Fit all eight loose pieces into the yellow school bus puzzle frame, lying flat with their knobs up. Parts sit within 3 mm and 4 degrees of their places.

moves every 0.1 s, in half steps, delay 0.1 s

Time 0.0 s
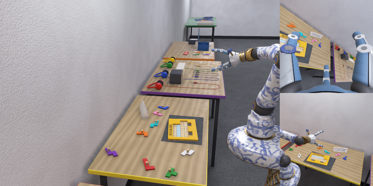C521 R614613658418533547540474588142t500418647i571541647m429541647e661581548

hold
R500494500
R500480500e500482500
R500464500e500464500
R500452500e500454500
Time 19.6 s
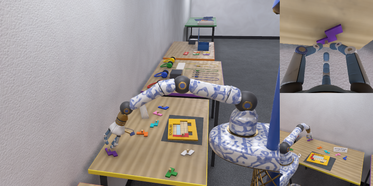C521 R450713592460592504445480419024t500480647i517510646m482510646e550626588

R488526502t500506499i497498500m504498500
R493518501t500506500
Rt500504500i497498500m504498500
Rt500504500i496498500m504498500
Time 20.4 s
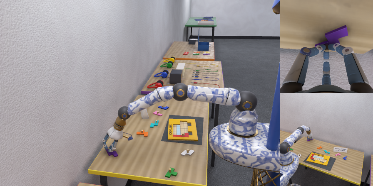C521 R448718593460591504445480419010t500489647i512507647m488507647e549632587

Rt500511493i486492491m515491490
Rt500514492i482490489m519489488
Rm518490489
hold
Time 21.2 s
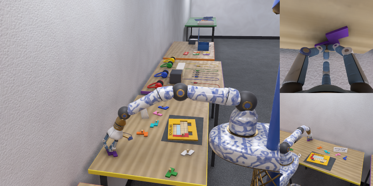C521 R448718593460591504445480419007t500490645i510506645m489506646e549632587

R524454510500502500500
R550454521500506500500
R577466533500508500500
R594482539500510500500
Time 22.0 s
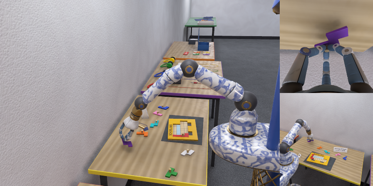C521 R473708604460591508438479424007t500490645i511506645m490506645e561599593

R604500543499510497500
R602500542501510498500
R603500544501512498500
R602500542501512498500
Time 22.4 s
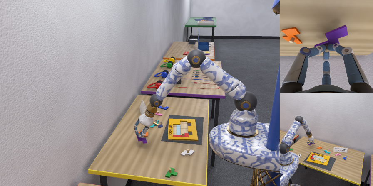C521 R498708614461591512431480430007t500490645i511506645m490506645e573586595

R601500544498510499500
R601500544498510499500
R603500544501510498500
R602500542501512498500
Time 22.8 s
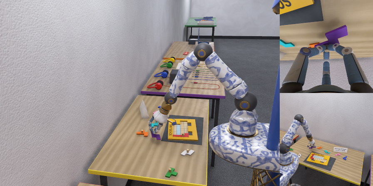C521 R520708623461591515426479436007t500490645i511506645m490506645e582579599

R600500541501512498500
R601500544499510497500
R602500542499510497500
R602500542500512500500
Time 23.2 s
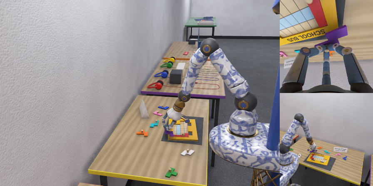C521 R539708631463591518422480441007t500490645i511506645m490506645e589576603

R598500540500512500500
R592500540501510498500
R579500534501508498500m516492491e546494529
R561500526500506500500e542496525
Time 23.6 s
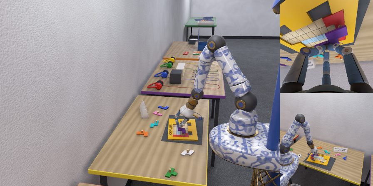C521 R560708640464591520417479448007t500490645i511506645m490506645e599573609

R540500517498504499500
R522500510
R509500504501502498500
hold
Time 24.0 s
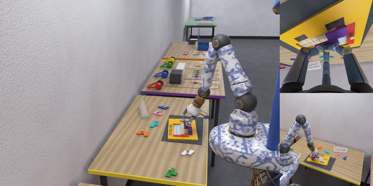C521 R570708644465591521416479450007t500490645i511506645m490506646e606572613

hold
R497512497503502497500
R497522497508502497500
R496524498508502497500
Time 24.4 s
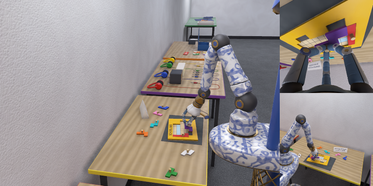C521 R570709644466591523415481451007t500490645i511506645m490506646e603573612

R499522502
R502518501
R501514498
R499508497
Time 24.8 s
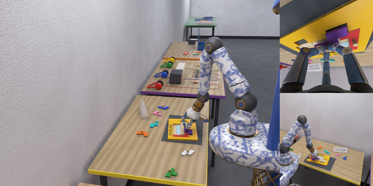C521 R570714644468591526414483451007t500490645i511506645m490506646e595577612

R500506496498500499500
R501506498488498502500
R500508504481500503500
R503508508486500503500
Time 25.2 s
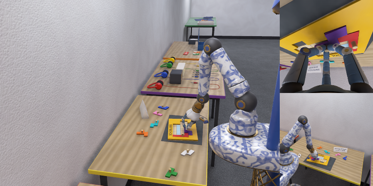C521 R569715643468592523414482451007t500490645i511505645m490506646e596578615

R503506503
R502506501
R502506501
hold
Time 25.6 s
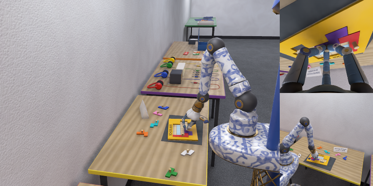C521 R570717644467593517415478453007t500490645i511506645m490506646e601579620

hold
Rt500509495i487492492m513493493
Rt500503499i495497498m504498498
Rt500499500i501500500m499500500
Rt500499500i501500500m499501500
Rt500498500i502501500m499501500
Rt500498500i502501500m499501500
Rt500493500i505503500m496502500
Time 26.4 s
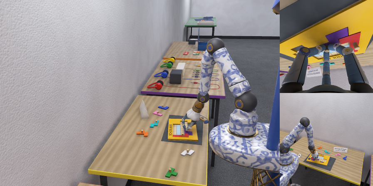C521 R570717644467593517415478453012t500488646i513507646m487508646e600580620

Rt500491501m496502500
Rt500490501m496502500
Rt500495501
R500498500t500496501i501501501
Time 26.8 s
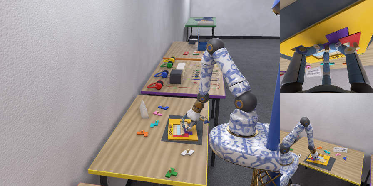C521 R570717644467593517415478453021t500482645i517509646m484509646e600580620

R500482500
R500462500t500497501
R502448501t500500501
R500444500t500502500
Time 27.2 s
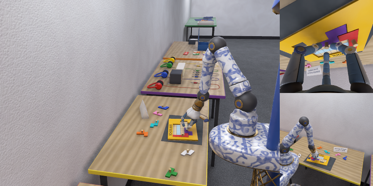C521 R570713644467593517415478453026t500478646i518510647m483510646e604576618

R500452500
R498466499
R500484500
hold
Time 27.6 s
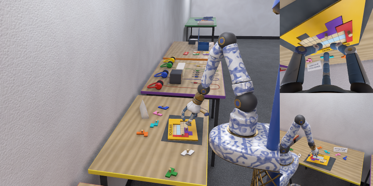C521 R570703644467593517415478453024t500480646i518510647m483510646e614570613

R500500500
hold
hold
hold
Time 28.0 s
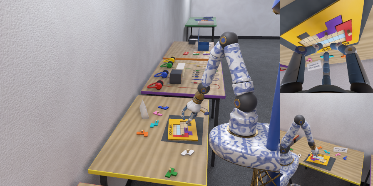C521 R570703644467593517415478453024t500480646i518510647m483510646e615570613

B500495500
B500486500
B500475500
B500467500
B500459500
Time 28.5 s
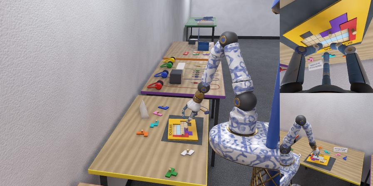C521 R571703649467593517415478453024t500480646i518510647m483510646e617570618

B500454500
B500450500
B500450499
B500450499
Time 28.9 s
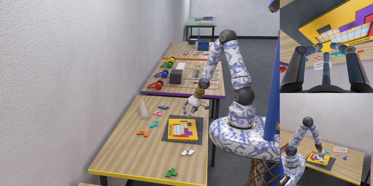C521 R576703668467593517415478453024t500480646i518510647m483510646e621570637

B500453500
B500458500
B500466500
B500475500
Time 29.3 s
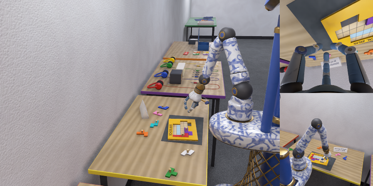C521 R582703689467593517415478453024t500480646i518510647m483510646e627570660

B500485500
B500494500
hold
hold
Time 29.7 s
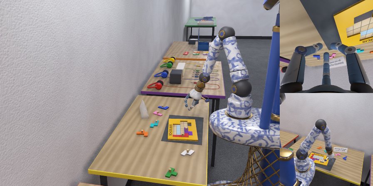C521 R583703695467593517415478453024t500480646i518510647m483510646e628570664

hold
R499500502
R488500512499498497500
R475500528496494494500
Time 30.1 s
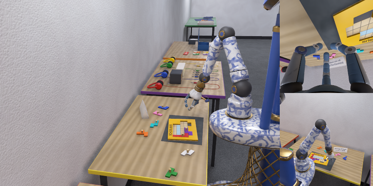C521 R583703694467593517415478453024t500480646i518510647m483510646e628570664

R459500545495490491500
R445498561494488489500
R434498572495486487500
R429500578494484484500
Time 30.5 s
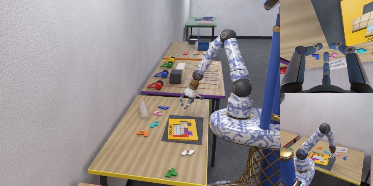C521 R575703703472595512417482448024t500480646i518510647m483510646e635577676

R426500579495484482500
R426500579496484483500
R425500579496484483500
R426502579496484483500
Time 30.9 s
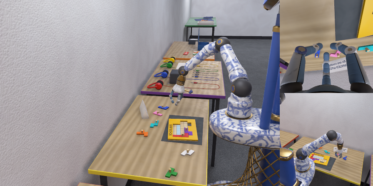C521 R560703720483598505422489439024t500480646i518510647m483510646e630593691

R430504576498486484500
R435508570500486485500
R445514557501488487500
R459520543502492490500
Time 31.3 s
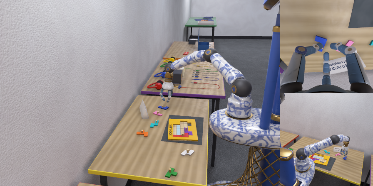C521 R545703736495600499428496430024t500480646i518510647m483510646e613613697

R475518526502494494500
R488516512503498497500
hold
R499502502
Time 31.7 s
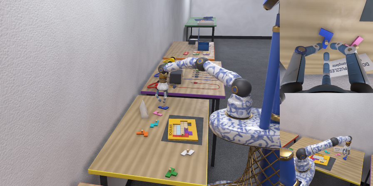C521 R539708742500600499431499427024t500480646i518510647m483510646e602625695

hold
hold
R498516499
R496534498
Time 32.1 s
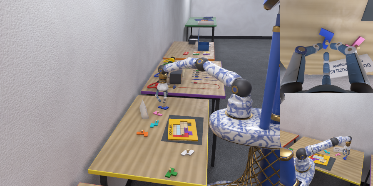C521 R539708742500600500431500427024t500480646i518510647m483510646e602625695

R494540498
R497538497t500502500i497498500m502499500
R500528500t500505500i495497500m504498500
R500518500
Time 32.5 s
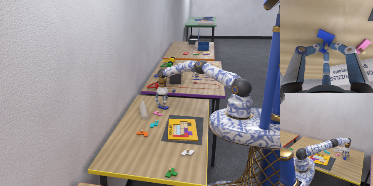C521 R538716741500600500431500428022t500481646i517510647m483510647e601630695

Rt500505500i495497500m504497500
Rt500505500i495497500m504497500
Rt500505500i495497500m504497500
Rt500505500i495497500m505498500
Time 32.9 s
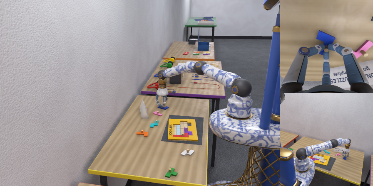C521 R538718741500600500431500428011t500487647i511506648m488507647e600631695

Rt500503498i494497496m505497497
Rt500508495i487493491m513493492
Rt500513492i481489486m519489487
Rt500513492
